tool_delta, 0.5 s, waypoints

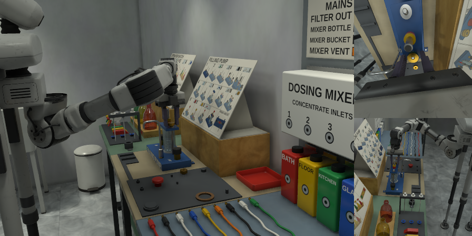R -39 326 1321, 0 100 0, 92 0 38, 37. Base. Camera 485, -1 23 97, 100 5 0

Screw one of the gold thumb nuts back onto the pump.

R500500500500500365500
